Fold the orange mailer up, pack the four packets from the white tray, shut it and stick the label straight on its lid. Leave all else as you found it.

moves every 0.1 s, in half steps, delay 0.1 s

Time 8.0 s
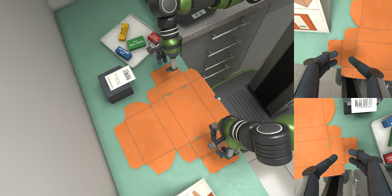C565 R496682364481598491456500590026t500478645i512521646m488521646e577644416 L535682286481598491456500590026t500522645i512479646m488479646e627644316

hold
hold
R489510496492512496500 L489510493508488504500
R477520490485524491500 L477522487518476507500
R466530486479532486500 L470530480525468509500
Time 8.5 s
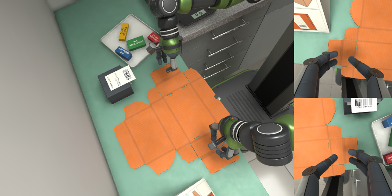C565 R496682364482598490457501590026t500478645i512521646m488521646e577644416 L535682285481598491455499589026t500522645i512479646m488479646e627644316

R462532484476534486500 L467532480525464509500
R461532485476536486500 L467532477526464510500
R462532487476536488500 L467532477524464512500
R465532487477536487500 L467532477524464512500
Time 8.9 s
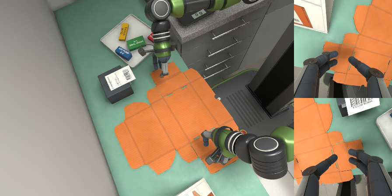C565 R490688361487597481475515596026t500478645i512521646m488521646e574644415 L529688282477597501439485578026t500522645i512479646m488479646e625644314

R466532488476536488500 L468532479526462510500
R466530488476536486500 L471532479526462510500
R467530490475536487500 L474530480526464510500
R468530492476536486500 L477530480524464512500
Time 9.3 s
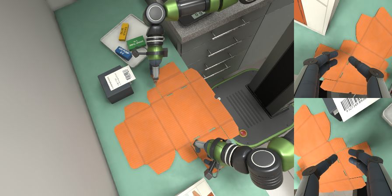C565 R484693358490595471497529596026t500478645i512521646m488521646e572643415 L523693279470595510425471560026t500522645i512479646m488479646e623644313

R472534494477536487500 L478532482523466510500
R473546491483526491500 L477546483518474507500
R473560488489516496500 L473560485511484504500
R480564487 L478564492505492504500
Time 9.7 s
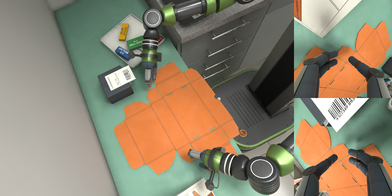C565 R478699357491591460518541590026t500478645i512521646m488521646e570643415 L519699275463591516418460540026t500522645i512479646m488479646e622644311

R487556490 L485558497
R495536496500502500500 L494536499
R500516500 L498518501
hold
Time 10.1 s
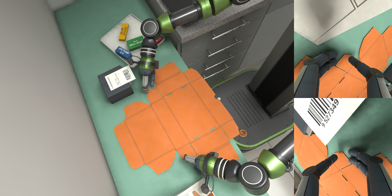C565 R475708355490591459521542588026t500478645i512521646m488521646e565642414 L515709274461590517417457536026t500522645i512480646m488480646e619643309

Ri500501501m500501501 L501504502i500498501m500498501
hold
Ri500502501 Li500497501m500497501
R504500495m500502501 L498502507
R507498487 L494498515i500496501m500496501
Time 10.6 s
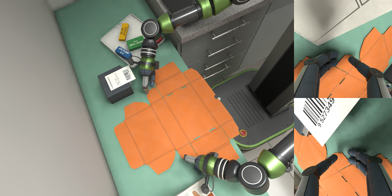C565 R475709355490591459522542588025t500478645i512520646m488520646e565642414 L515709274461591517417458536024t500522645i512481646m488481646e618643308

R509494483498500501500m500503501 L492494519i500496502m500496502
R509488485496500501500i500502501 L497488515501500504500
R507482492492500503500 L500482510502500506500i500497501
R508476497491500502500i500501500 L502478509505500509500i500500499
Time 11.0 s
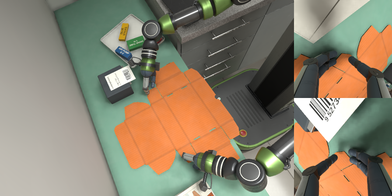C565 R476708353490590458521543588028t500478645i512522647m488525647e566642414 L514708276460590517417457536029t500522645i512477648m488476648e619643309

R506470495490500503500i500499499m500496499 L502470509505500509500i500501499
R508462491491500502500m500494499 L500464513505500509500i500502499m500505498
R511458484490500503500i500499500m500492499 L496458518505500509500m500507498
R516456478490500500500m500491498 L492456526505500509500i500501500m500510498
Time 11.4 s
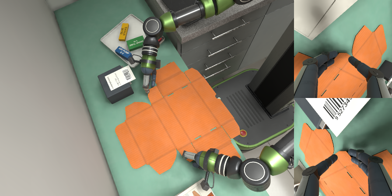C565 R476703352488588454521547586030t500478645i512521646m488528648e568643415 L514703277456588518419452535031t500522645i512478646m488470648e620643310

R521458468488500501500m500489497 L487456535506500508500m500513497
R525462460488500501500m500487497 L484462545506500508500m500515497
R529472452488500501500m500487497 L480472553507500509500m500516496
R526480449488500501500m500491499 L478480553506500511500m500511498
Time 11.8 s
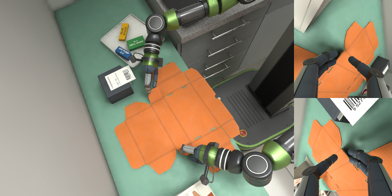C565 R479696347487585450520552583026t500478645i512521647m488520646e571643415 L512696282453586520422448535027t500522645i512479647m488479646e622644312

R526490449488500501500 L475490552506500511500
R526500452490500503500m500498500 L476500551505500509500
R527512454490500503500m500500501 L481512550505500509500m500501500
R527524456491500502500m500502501 L484524548505500509500m500499501
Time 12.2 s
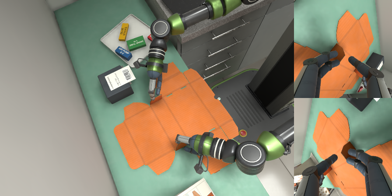C565 R483695339486582445519557580023t500478645i512521647m488515645e574644415 L507695290448582523424443533023t500522645i512479647m488486645e624644314

R525532460491500502500m500503501 L485532542505500509500m500497501
R522536463491500502500m500504501 L485538539505500509500m500496502
R518538468490500503500m500505501 L486538534505500509500m500495502
R516540472490500503500m500505501 L488540530503500508500m500494502
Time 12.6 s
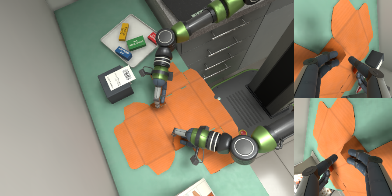C565 R487700332486579441519561577024t500478645i512521647m488517646e574644414 L504700297444579525427439532024t500522645i512479647m488484646e624644315

R513534480m500505501 L493534520502500506500m500495501
R509526488496500501500 L497524515501500504500m500495501
R506490498 L501488507m500496500
R505438504m500502500 L505436504
